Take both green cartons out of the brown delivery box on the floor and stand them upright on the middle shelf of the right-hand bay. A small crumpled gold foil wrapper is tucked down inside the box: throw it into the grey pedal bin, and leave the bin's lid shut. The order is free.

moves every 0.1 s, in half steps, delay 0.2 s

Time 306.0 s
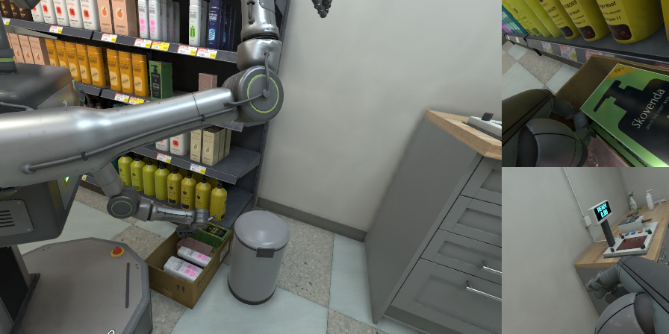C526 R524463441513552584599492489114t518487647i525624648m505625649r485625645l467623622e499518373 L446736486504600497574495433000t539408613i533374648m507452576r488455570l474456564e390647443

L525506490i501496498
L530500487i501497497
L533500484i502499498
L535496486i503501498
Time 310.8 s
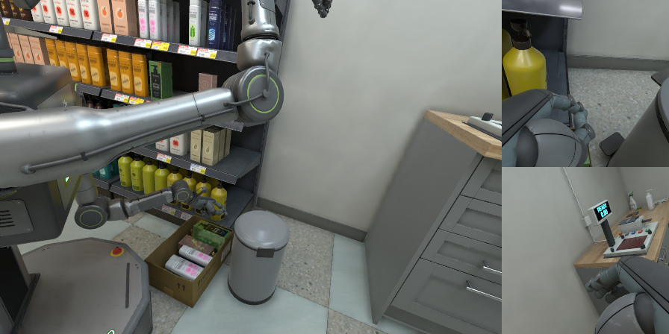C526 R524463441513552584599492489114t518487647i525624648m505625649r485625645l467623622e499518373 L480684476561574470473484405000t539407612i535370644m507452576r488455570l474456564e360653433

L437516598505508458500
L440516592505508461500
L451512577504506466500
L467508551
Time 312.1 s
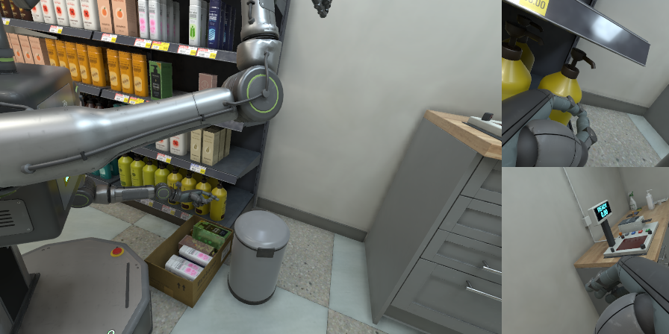C526 R524463442513552584599492489114t518487647i525624648m505625649r485625645l467623622e499518373 L466687500581550468463500407000t537425632i529370646m507452579r488455570l474455565e337651455

Lt485557502l501499505
Lt490532495m500497504
Lr500499502
Lt499506498
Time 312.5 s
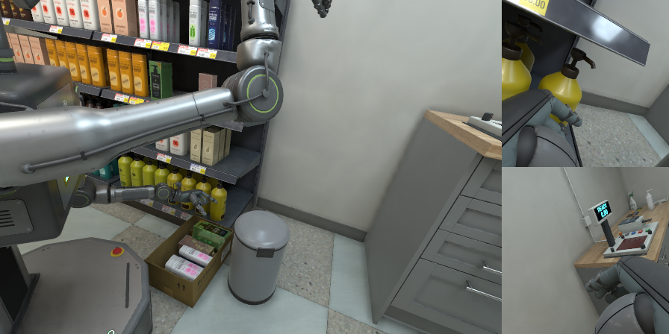C526 R524463442513552584599492489114t518487647i525624648m505625649r485625645l467623622e499518373 L466687500581550468463500407077t519507649i518376648m508449588r488453577l474454570e337651455

Lt504500500i500498499m500500501r500499501
Lt534479502i502491497m499499517r500499504l500500501
Lt564443490i507472486m497471552r498493536l500501513
Lt564411466i510464477m497410554r494447564l492478546
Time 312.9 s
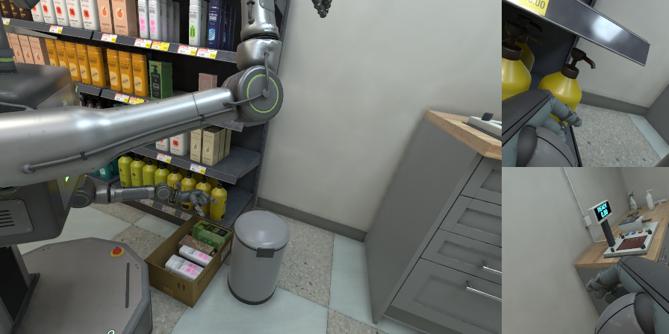C526 R524463442513552584599492489114t518487647i525624648m505625649r485625645l467623622e499518373 L466687500581550468463500407079t529507649i519373647m507449593r488452579l475454571e337651455

Lt524398447i510469476m499376510r494393543l482429547
Lt485421454i505481483m501405478r494391501l475408516
Li504490490r494438478l482429485
Li502497496m500494494r498481486l495476487
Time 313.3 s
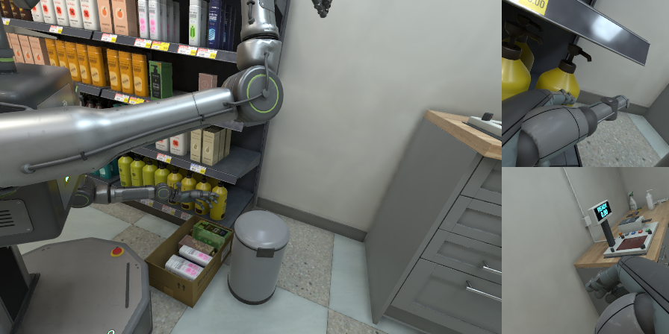C526 R524463441513552584599492489114t518487647i525624648m505625649r485625645l467623622e499518373 L466687499580550468463499407043t586393597i530334621m506331634r482353637l456388623e337651455

Lt496502505i502507506m500529519r499501500l499496496
Lt492511514i503516514m500587522r502553521l503523513
Lt483519518i502530522m501620477r507609497l514571508
L500496500t473520514i501521514m501591433r508606449l522590470
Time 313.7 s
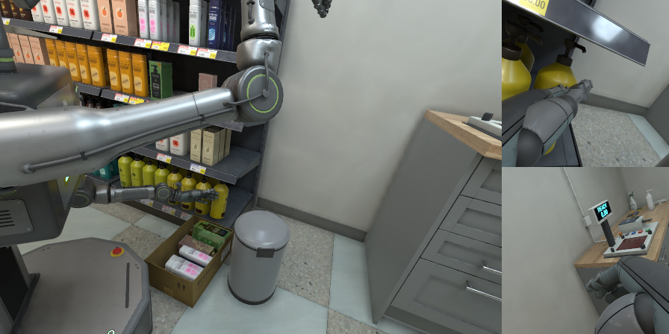C526 R524463442513552584599492489114t518487647i525624648m505625649r485625645l467623622e499518373 L466687499580550468463500407014t568384598i533342628m506361647r481351634l451367613e337651455

Lt478515508i501513507m501539438r504557427l517562443
Lt487509504i500509505m500505472l510519453
Lt497503499m500500492l503501484
Lt500503500m500499494l501499495
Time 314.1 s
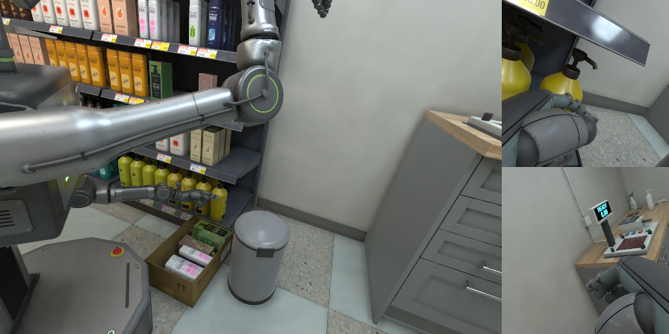C526 R524463442513552584599492489114t518487647i525624648m505625649r485625645l467623622e499518373 L466687500580550468463500407000t540405613i534365642m506453582r488455573l473456570e337651455

L496504485501498507500t500502500i500502500r500500499
L489518460500498520500
L483530432500496533500
L477540419500496543500
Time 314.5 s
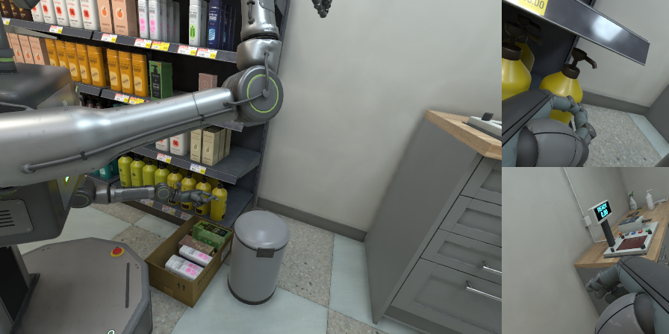C526 R524463442513552584599492489114t518487647i525624648m505625649r485625645l467623622e499518373 L466688498579553468464498407000t539407613i534370644m506452576r488455570l474456565e337651453

L477542412501496547500
L475542413500498548500
L477544412500498548500
L477544412500498548500
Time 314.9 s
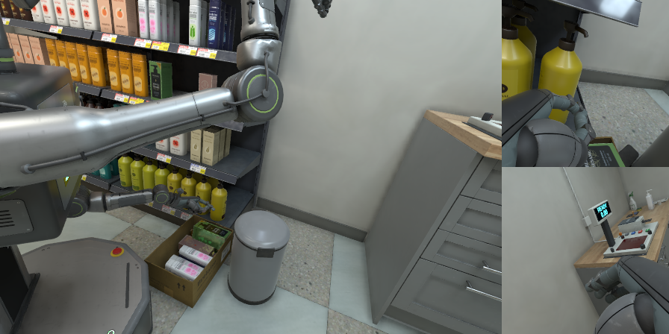C526 R524463441513552584599492489114t518487647i525624648m505625649r485625645l467623622e499518373 L462696484564571470467490406000t539407613i534369644m506452576r488455570l474456565e341653438

L479552415500498546500
L483564422501498540500
L485578438500498533500
L492590461
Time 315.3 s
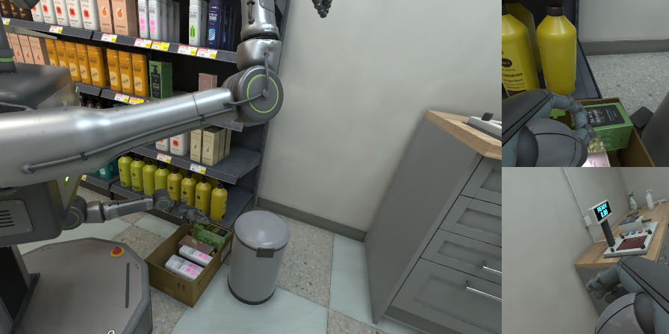C526 R524463441513552584599492489114t518487647i525624648m505625649r485625645l467623622e499518373 L457705470545584471472482406000t539407613i534369644m506452576r488455570l474456565e348653422

L496594478500500510500
L500598490
L502586499
L505562509
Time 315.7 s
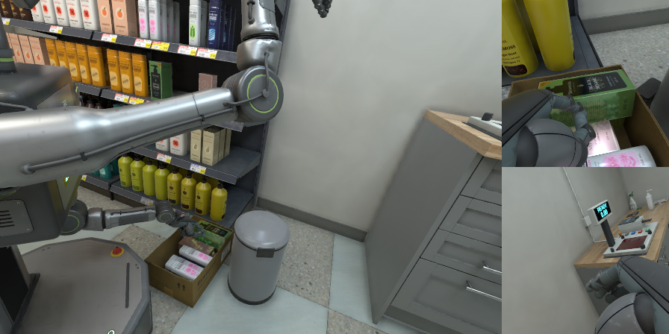C526 R524463441513552584599492489114t518487647i525624648m505625649r485625645l467623622e499518373 L456720465537588471474480406000t539407613i534369644m506452576r488455570l474456565e352653419

L508534519
L508514524
L510504525
L511498524
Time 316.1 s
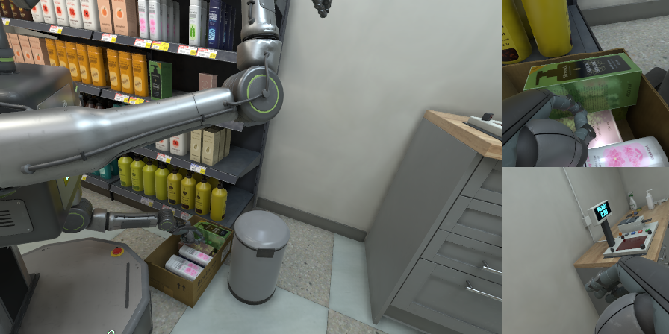C526 R524463441513552584599492489114t518487647i525624648m505625649r485625645l467623622e499518373 L457729467537588471474479406000t539407613i534369644m506452576r488455570l474456565e354653424

L502490519
L482478509501500502500
L464464503502494506500
L457456503501484514500i501498500
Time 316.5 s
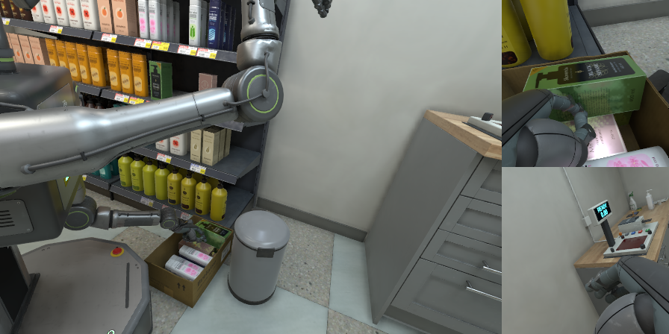C526 R524463441513552584599492489114t518487647i525624648m505625649r485625645l467623622e499518373 L457728471537588471474480406000t539407613i534371645m506452576r488455570l474456565e354653427

L462454510502474522500
L470454516502468529500
L473456521503464533500
L477456523503462536500
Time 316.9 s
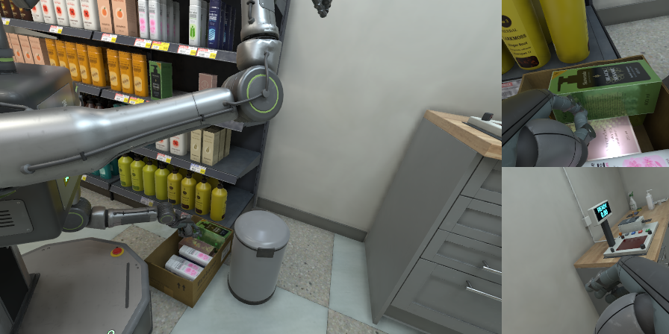C526 R524463441513552584599492489114t518487647i525624648m505625649r485625645l467623622e499518373 L450721472531592476487478403000t539407613i535369645m506452576r488455570l474456565e352653423

L480460526503462536500
L487466528504462535500
L497482535506462533500
L514502545507460532500
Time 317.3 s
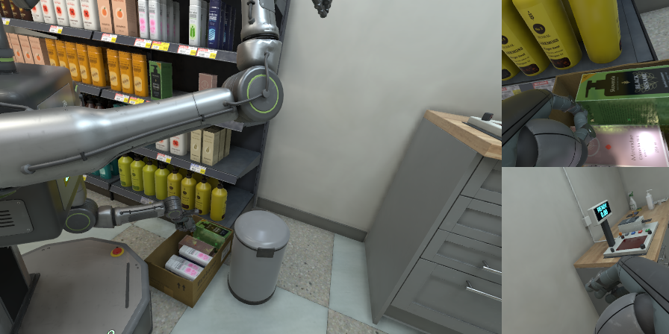C526 R524463441513552584599492489114t518487647i525624648m505625649r485625645l467623622e499518373 L446715476518597482512480403000t539407613i535369645m506452576r488455570l474455565e361653424

L532520554509460531500
L542532561512460531500
L540530555511466527500
L527518537508478519500
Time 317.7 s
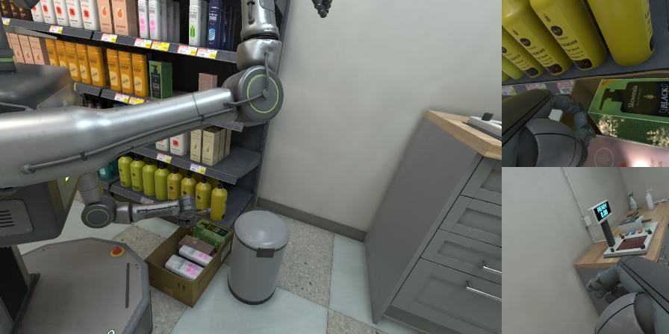C526 R524463441513552584599492489114t518487647i525624648m505625649r485625645l467623622e499518373 L449718485504599489536488408000t539407613i535369645m506452576r488455570l474456565e376651434

L512506519
hold
hold
hold
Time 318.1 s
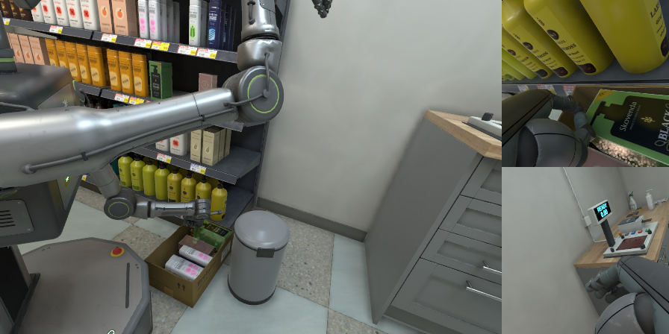C526 R524463441513552584599492489114t518487647i525624648m505625649r485625645l467623622e499518373 L452720490496600492546494411000t539407613i535369645m506452576r488455570l474455565e386648442

L486494485497514492500
L469488471496528485500
L454484460494538479500
L450482458496542478500
L450482458494542479500
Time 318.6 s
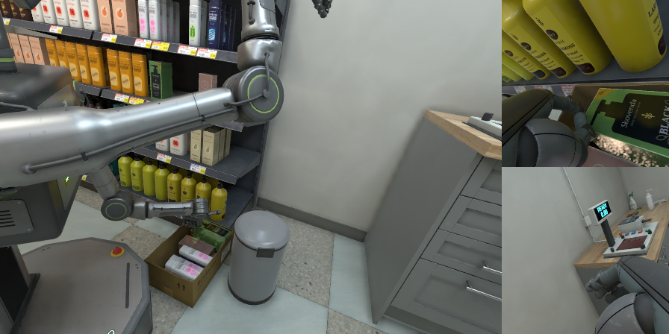C526 R524463441513552584599492489114t518487647i525624648m505625649r485625645l467623622e499518373 L450719487500600490538491408000t539407613i535369645m506452576r488455570l474456565e377651436

L453486456494544479500
L468494459496544478500
L485506461497544477500
L507518464502542476500
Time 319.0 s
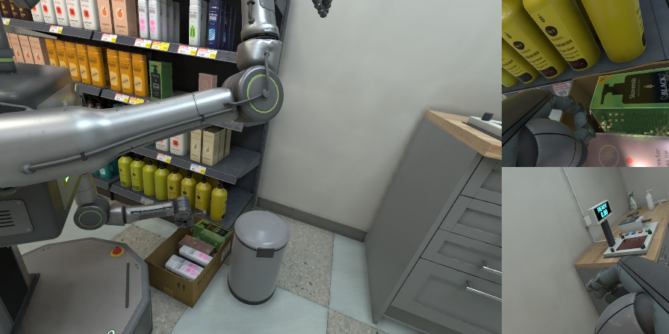C526 R524463441513552584599492489114t518487647i525624648m505625649r485625645l467623622e499518373 L442717480508599486513485402000t539407613i535369645m506452576r488455570l474456565e360653425

L524530466503542475500
L535538467503542475500
L541542468503542475500
L542544470504540476500
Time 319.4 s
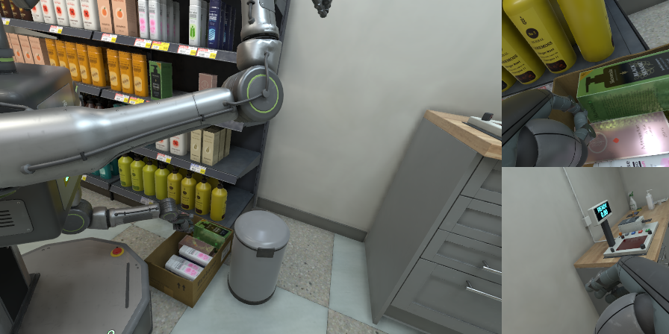C526 R524463441513552584599492489114t518487647i525624648m505625649r485625645l467623622e499518373 L444720474517597483487485402000t539407613i535369645m506452576r488455570l474455565e353653420

L543544471504540476500
L546544474503534478500
L550540479502528480500
L544530491502518486500
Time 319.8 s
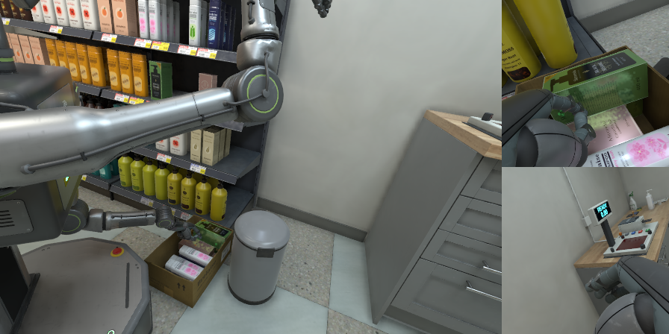C526 R524463441513552584599492489114t518487647i525624648m505625649r485625645l467623622e499518373 L451727469525595480463490408000t539407613i535369645m506452576r488455570l474455565e351653421

L535520506
L524510517
L518502524
L514500525
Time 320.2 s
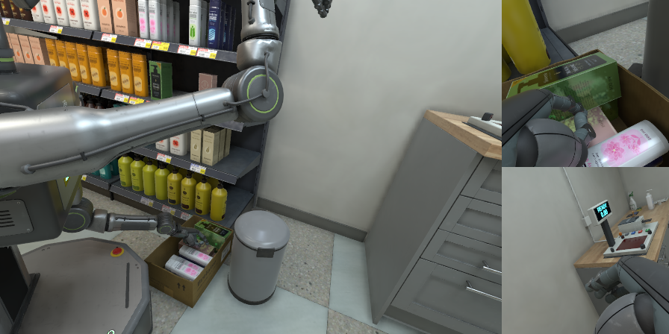C526 R524463441513552584599492489114t518487647i525624648m505625649r485625645l467623622e499518373 L458732467530593478453494412000t539407613i535369645m506452576r488455570l474455565e355653425

L511498524
L508498519
L499496511i499498499
L470480498500498503500
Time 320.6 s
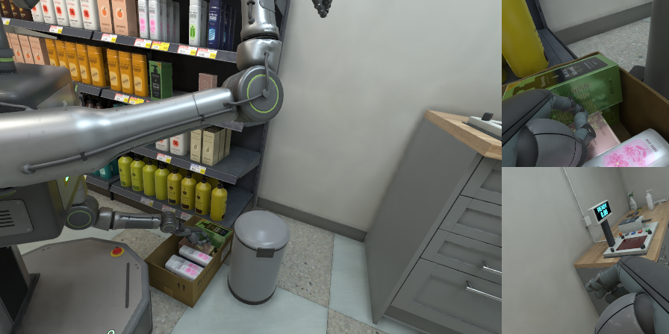C526 R524463441513552584599492489114t518487647i525624648m505625649r485625645l467623622e499518373 L461733471530593478453494412000t539407613i535372646m506452576r488455570l474455565e357654429

L444460490499494506500
L434448493499482511500i500497498
L442444504498470517500i501500500
L455446514496460521500
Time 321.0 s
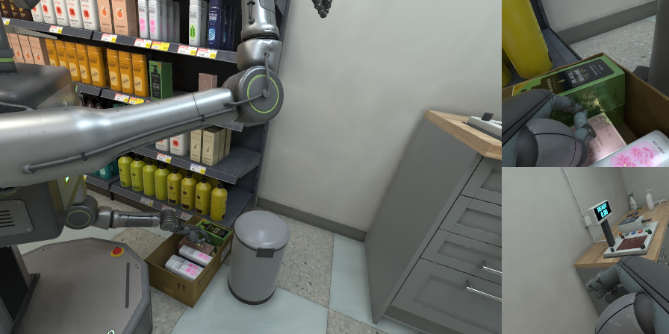C526 R524463441513552584599492489114t518487647i525624648m505625649r485625645l467623622e499518373 L455729471529593478454493411000t539407613i534369644m506452576r488455570l474455565e351653425

L462448520496456524500
L464450523495454526500
L466452524495454526500
L474456525497454525500
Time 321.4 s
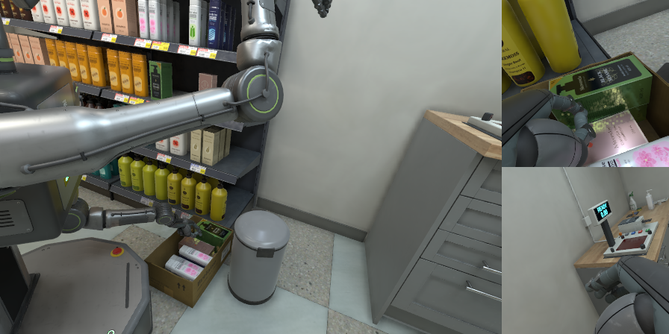C526 R524463441513552584599492489114t518487647i525624648m505625649r485625645l467623622e499518373 L447721473523596482475487404000t539407613i535369644m506452576r488455570l474455565e351653421

L483466526498456527500
L503486530500454526500
L524504537504454525500
L539518543506454523500
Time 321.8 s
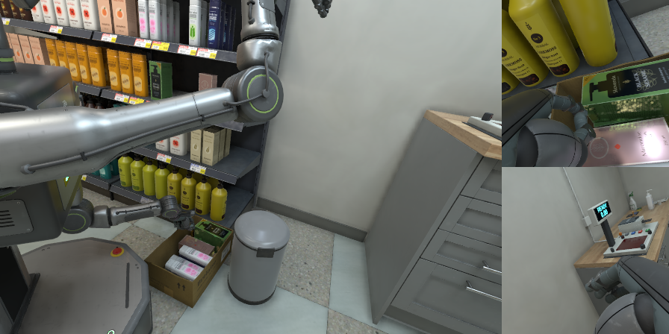C526 R524463441513552584599492489114t518487647i525624648m505625649r485625645l467623622e499518373 L443715478513598484502484401000t539407613i535369645m506452576r488455570l474455565e359653424

L546522546508454524500
L548524546508454524500
L546522543507456522500
L535516531505470516500
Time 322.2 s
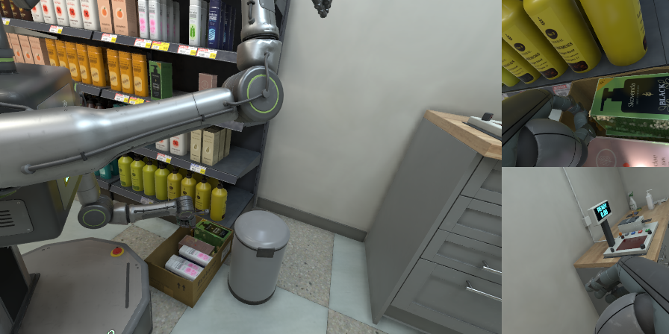C526 R524463441513552584599492489114t518487647i525624648m505625649r485625645l467623622e499518373 L448718485504599489529488405000t539407613i535369645m506452576r488455570l474455565e376651435

hold
hold
hold
hold
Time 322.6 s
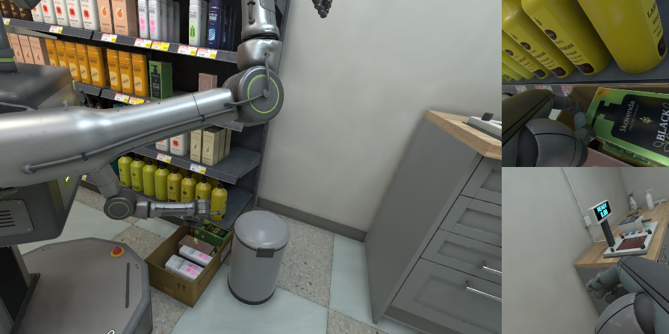C526 R524463441513552584599492489114t518487647i525624648m505625649r485625645l467623622e499518373 L453721490497600492545494411000t539407613i535369645m506452576r488455570l474455565e387648442

L499498498500500500500
L503498498
L510500497
L518502496
L520504497
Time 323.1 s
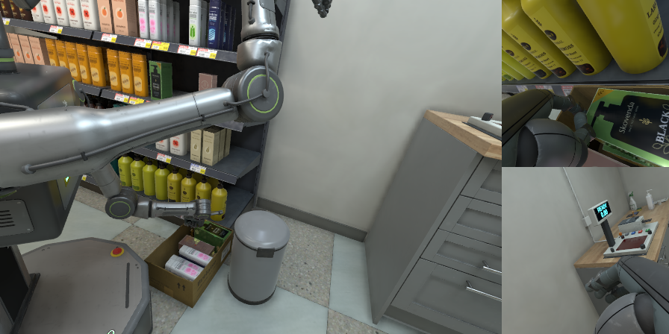C526 R524463441513552584599492489114t518487647i525624648m505625649r485625645l467623622e499518373 L453721490497600492546494411000t539407613i535369645m506452576r488455570l474455565e387648442

L523502497
L523502497
L520496497
L515484496499502496500i502503501
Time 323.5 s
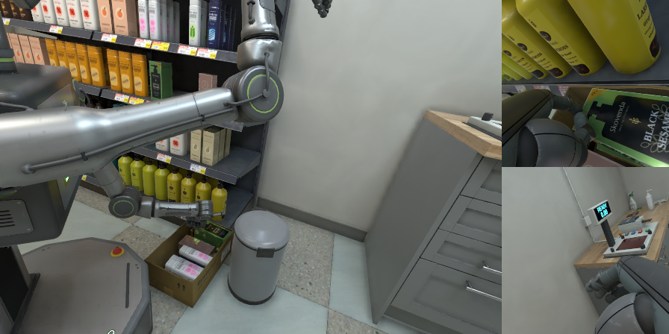C526 R524463441513552584599492489114t518487647i525624648m505625649r485625645l467623622e499518373 L456722489496600492546495412000t539407613i532367643m506452576r488455570l474455565e391646443

L510472497497504492500i503505502
R496498498 L508460497497504490500i504507502
L506452495496506488500i504508503
L505444494496508488500i504508503
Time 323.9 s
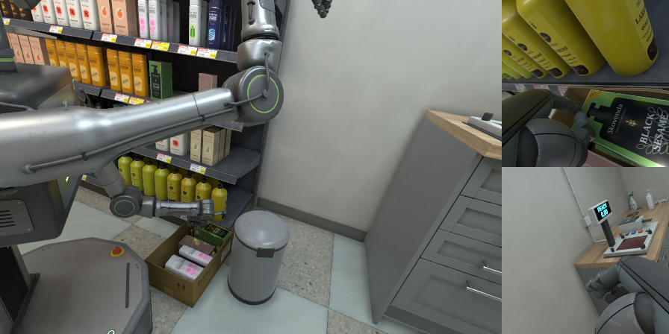C526 R524463441513552584599492489114t518487647i525624648m505625649r485625645l467623622e499518373 L457719489499600491547492412000t539407613i531365643m506452576r488455570l474455565e390647443

R499498498 L504436489495512484500i505508503
L504428489495518481500i505509503
L503436488496520482500i506510503
L507456492497516487500i506511503
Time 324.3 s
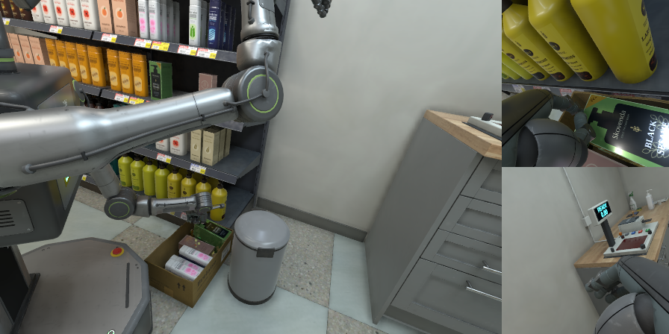C526 R524463442513552584599492489114t518487647i525624648m505625649r485625645l467623622e499518373 L457710488506599488543486411000t539407613i531366643m506452576r488455570l474455565e385649440

L508478494i507511504
Li507511504
hold
Li508513504
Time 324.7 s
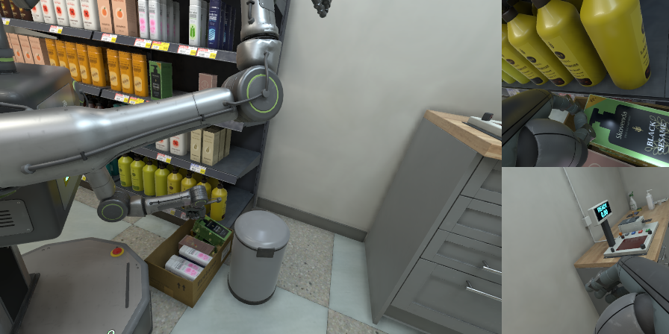C526 R524463442513552584599492489114t518487647i525624648m505625649r485625645l467623622e499518373 L457705487510599487539484409000t539407613i531366643m506452576r488455570l474455565e381650439

L510492497499508496500i508513504
L512474493497516490500i509514504
L515452491496522482500i509514504
L520438487496528475500i509515504
L528434483495532471500i510515504
L532440480495534471500i510516504
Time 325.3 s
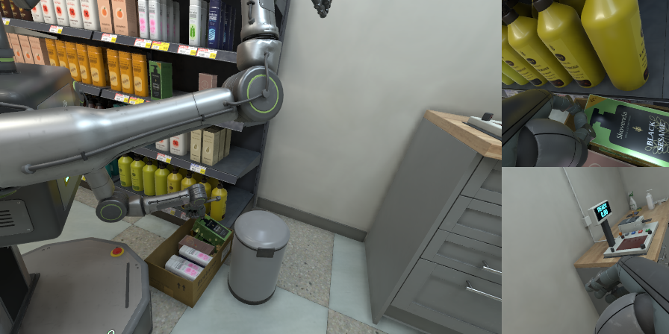C526 R524463442513552584599492489114t518487647i525624648m505625649r485625645l467623622e499518373 L457701487513598486535482408000t539407613i531367643m506452576r488455570l474455565e378650437

L533448477495534471500i510517505
L540458474494534469500i510517505
L543468471494534469500i509518505
L547480469492534471500
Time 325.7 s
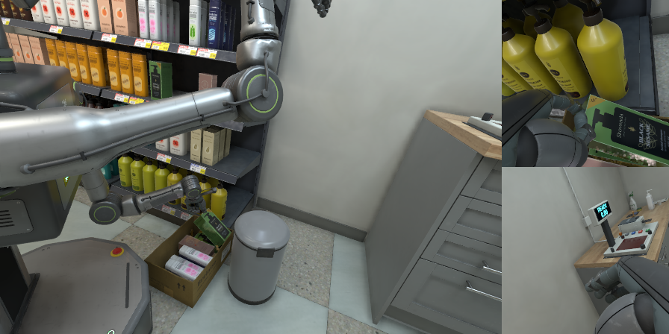C526 R524463441513552584599492489114t518487647i525624648m505625649r485625645l467623622e499518373 L461691484525595483519478404000t539407613i535367643m506452576r488455570l474455565e374651434

L548490467491532472500
L548498467492530473500i497514504
R499498498 L549502469493528472500i494511504
R498496497 L549508469495526474500i493508503
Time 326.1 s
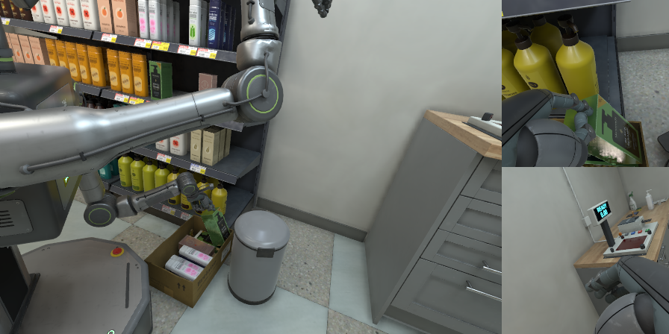C526 R524463441513552584599492489114t518487647i525624648m505625649r485625645l467623622e499519373 L470686480537590479500477403000t539407613i546375645m506452576r488455570l474455565e372652432

L551512471497522474500i493506502
L550514473499520476500i494505502
L548512477500518474500i496491498
L528492493501514472500i497493498
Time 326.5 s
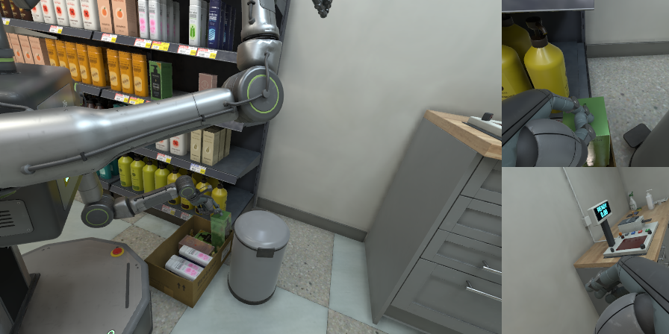C526 R524463441513552584599492489114t518487647i525624648m505625649r485625645l467623622e499518373 L478687475546584472483477404000t539407613i538384649m506452576r488455570l474455565e371652431

L503476510503512468500i499492498
R497500500 L473474544503510462500i498490497
R497498500 L454488571505508458500i499492497
L442506591504508456500i499496498
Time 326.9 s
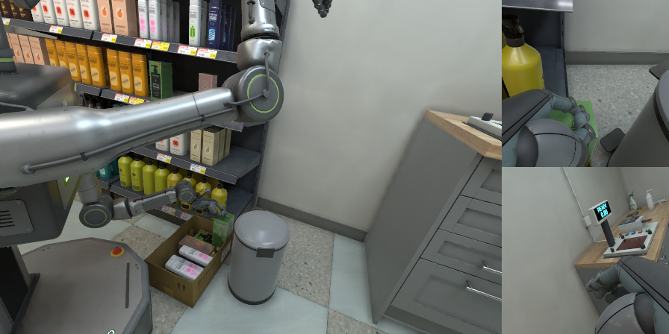C526 R524463441513552584599492489114t518487647i525624648m505625649r485625645l467623622e499518373 L483685474556576468472481406000t539407613i535375647m506452576r488455570l474455565e365653433

L438514596504508456500
L440514592504508459500
L445514586505508464500
L453510573504506469500
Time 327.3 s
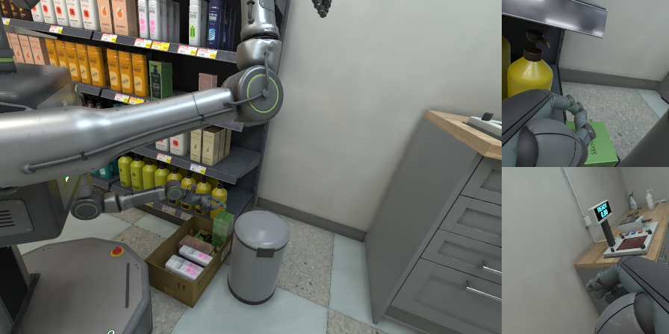C526 R524463442513552584599492489114t518487647i525624648m505625649r485625645l467623622e499518373 L475685488571562467464491407000t539407613i534369644m506452576r488455570l474455565e347653448

L470506549504502479500
hold
hold
hold
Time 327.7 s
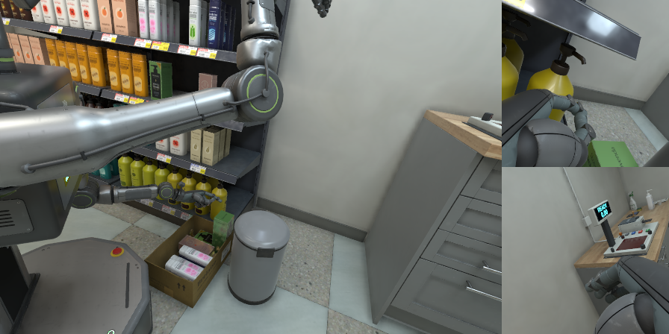C526 R524463442513552584599492489114t518487647i525624648m505625649r485625645l467623622e499518373 L469687499579551465460499408000t539407613i534369644m506452576r488455570l474455565e339651456

hold
hold
Lt499511513i497501501m500500501
Lt495536530i491503503m501499505r500500502
Lt488579536i490506504m501499507l501499502
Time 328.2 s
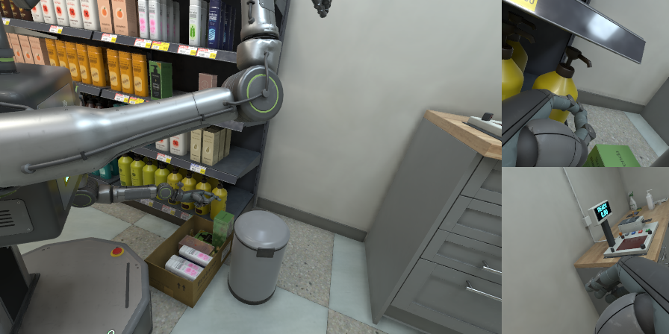C526 R524463442513552584599492489114t518487647i525624648m505625649r485625645l467623622e499518373 L469687499580550466461500408000t539408613i534369644m506452576r488455570l474455565e339651456

Lt484587521i491506503m501497509r500499505l501499503
Lt485557505i492504501m500497508
Lt490533495r500499503l501500502
Lr500499502
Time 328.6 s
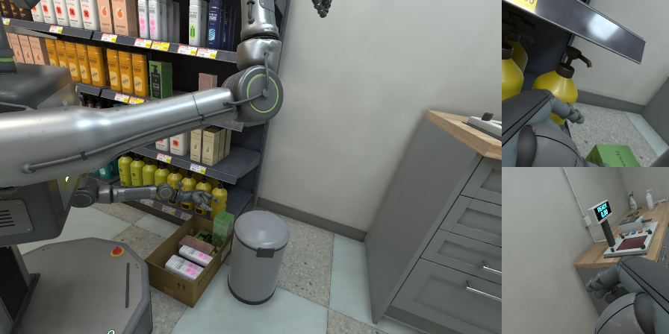C526 R524463442513552584599492489114t518487647i525624648m505625649r485625645l467623622e499518373 L469687499580550466461500408062t525492652i522375648m508450585r489455574l475455568e339651456

Ll500500501
L505500496t499498500i500502501r500498503l500499502
L521510491t499493501i500505502
L539520485i500504501
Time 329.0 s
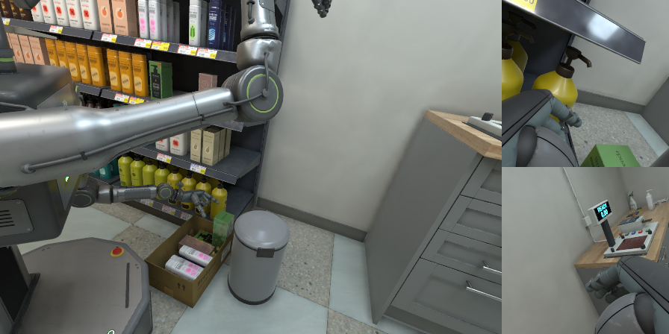C526 R524463442513552584599492489114t518487647i525624648m505625649r485625645l467623622e499518373 L469687499580550466461500408082t518512647i518376648m507449589r489454576l475455569e339651456

L552526479t500497500i500504501
L554530478t500497501i500502501m500500499
L553528477t500501500i500496499
L550528479t500498500i500498499
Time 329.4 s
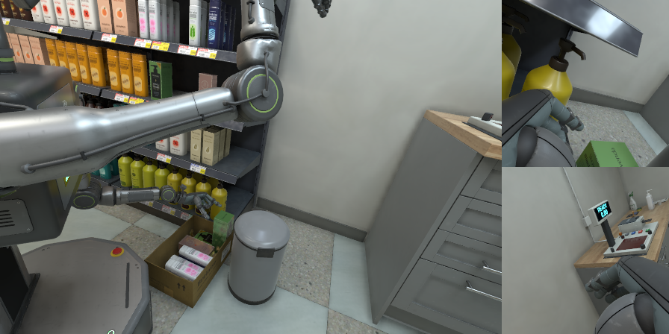C526 R524463442513552584599492489114t518487647i525624648m505625649r485625645l467623622e499518373 L475690497580550466461500408070t518505648i518385650m507449589r489452579l475454571e347652454

L545524480t500498499i500501499
L538520483t500497500i500503500m500500501
L523512490t500497500i500504500
Lt500497500
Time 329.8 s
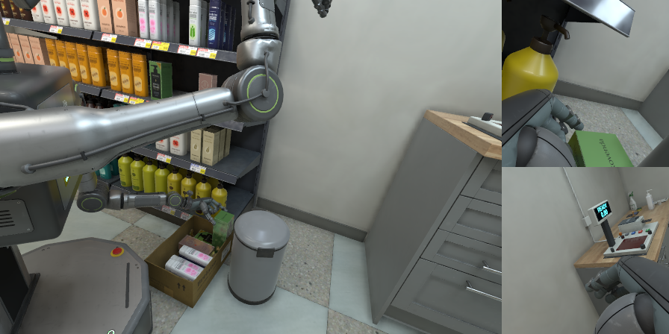C526 R524463442513552584599492489114t518487647i525624648m505625649r485625645l467623622e499518373 L483695494580550466461500408068t518502648i518384649m507449588r489452579l475454571e355652452

Lt500490501i500509501m500500497r499500498l500499498
Lt500484501i500514502m500500496r500500496l501500497
Lt501477500i501522501l501500497
Lt501480498i501519499m500500496r500500497l501499497
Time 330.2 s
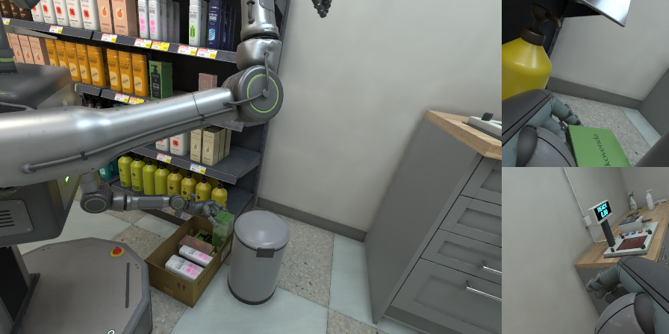C526 R524463442513552584599492489114t518487647i525624648m505625649r485625645l467623622e499518373 L485696493580550466461500408057t518495649i518392650m507448587r488452577l475453570e356652452

Lt501483498i501517498m500500496r500500497l501499497
Lt501481498i501519498m500500496r500500497l500499497
Lt500478497i501521497m500500496r500500497l500500497
Lt500477497m500500496r499499497l500500497
